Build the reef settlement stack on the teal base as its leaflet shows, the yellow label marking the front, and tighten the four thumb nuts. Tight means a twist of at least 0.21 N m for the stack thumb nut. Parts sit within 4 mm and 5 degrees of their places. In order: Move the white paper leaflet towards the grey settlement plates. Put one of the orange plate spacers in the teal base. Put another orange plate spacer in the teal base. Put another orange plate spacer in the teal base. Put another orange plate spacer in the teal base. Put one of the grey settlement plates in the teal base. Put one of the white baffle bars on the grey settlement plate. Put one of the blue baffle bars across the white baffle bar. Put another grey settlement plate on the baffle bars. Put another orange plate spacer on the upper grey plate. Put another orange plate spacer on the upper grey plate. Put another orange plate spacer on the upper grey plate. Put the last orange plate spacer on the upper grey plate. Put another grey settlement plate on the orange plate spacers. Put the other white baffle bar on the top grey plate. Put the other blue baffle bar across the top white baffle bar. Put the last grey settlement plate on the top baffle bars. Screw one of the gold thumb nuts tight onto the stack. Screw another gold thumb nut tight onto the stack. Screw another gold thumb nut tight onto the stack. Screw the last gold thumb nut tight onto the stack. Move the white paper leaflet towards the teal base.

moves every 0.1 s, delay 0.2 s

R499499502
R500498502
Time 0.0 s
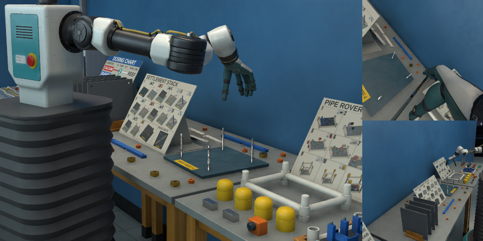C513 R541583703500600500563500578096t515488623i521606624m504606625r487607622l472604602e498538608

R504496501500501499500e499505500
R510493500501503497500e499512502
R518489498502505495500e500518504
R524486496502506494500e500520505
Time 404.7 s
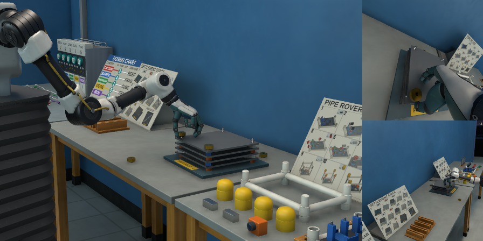C513 R501628749500600500599500511054t511509624i524579625m507578625r490540566l479540558e413596700

R516498511t504507501
R521498503t504511501
R520498492500500499500t501513500
R514498483t498512500
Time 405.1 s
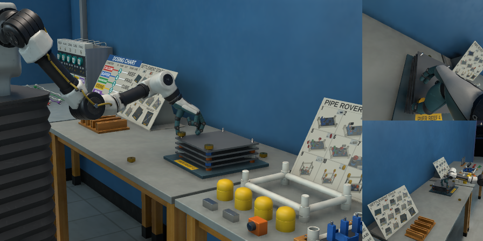C513 R506627756499600500599501516057t518506625i524579625m507578625r490540566l479539559e417591706

R504498477t496508499
R494499477t496503500
R485498484t496499500
R479498492t498496500
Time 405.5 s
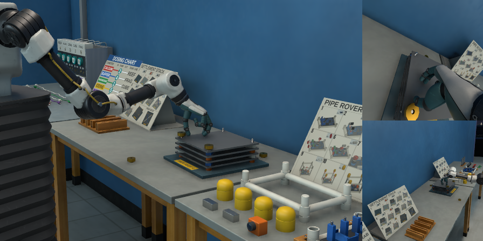C513 R510627750500600500599500516043t517521624i524579625m507578625r490540566l479539559e419591702

R479498503t499494500
R482500512t501493500
R489499519t504494501
R497498523t508495501
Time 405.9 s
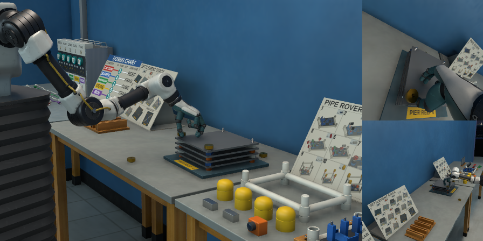C513 R502628748500600500599500516047t508517624i524579625m507578625r490540566l479539559e414596698

R508498521t510500501
R517497515t510505500
R522498504t506509500
R521497493t502510500
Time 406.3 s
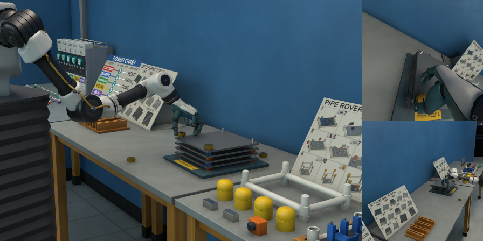C513 R503628756500600500599500517057t518506624i524579625m507578625r490540566l479539559e415593705

R513498484t498508500
R504498478t495505500
R494499479t494501500
R485498484t493497500
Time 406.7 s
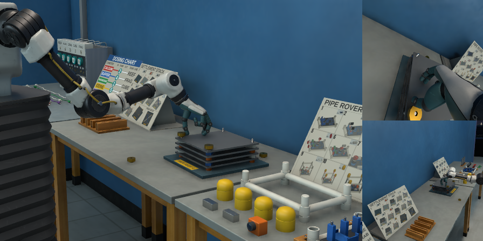C513 R510628751500600500599500516043t521520624i524579625m507578625r490540566l479539559e419591702

R479499493t495494500
R477499502t497492500
R481500512t500491501
R488498520t502493501
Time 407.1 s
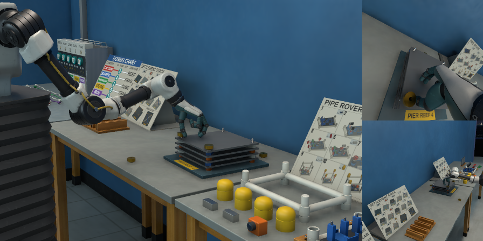C513 R505628747500600500599500516043t513520624i524579625m507578625r490540566l479539559e417594697

R498498523t506495501
R508498522t508500501
R517498514t509505501
R521498504t507510500
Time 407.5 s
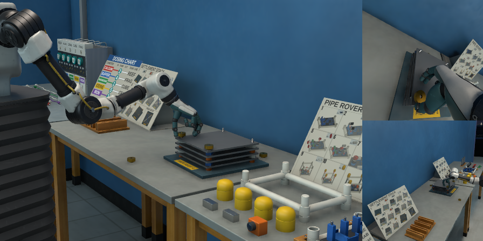C513 R502628754500600500599500517059t512504624i524579625m507578625r490540566l479539559e414594704

R520497493t503512500
R515497484t498512499
R506497479t495509499
R495499478t493503500
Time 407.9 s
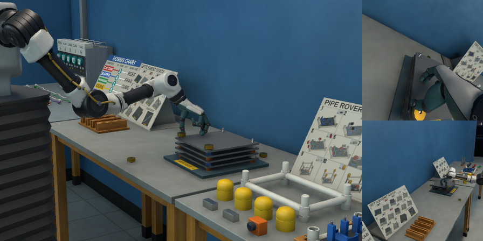C513 R509628754500600500599500516048t523516624i524579625m507578625r490540566l479539559e419590704

R485498484t493499500
R479498492t495496501
R479498503t497494500
R482499513t499493501
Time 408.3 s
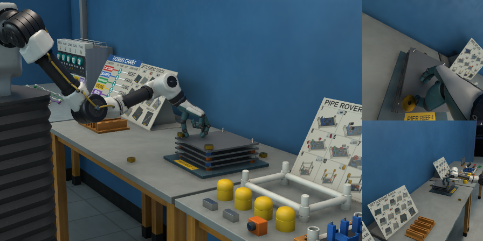C513 R506628747500600500599500516042t514521624i524579625m507578625r490540566l479539559e416594697

R487499514t502493501
R493498510t507495501
Rt509499500
Rt507501500
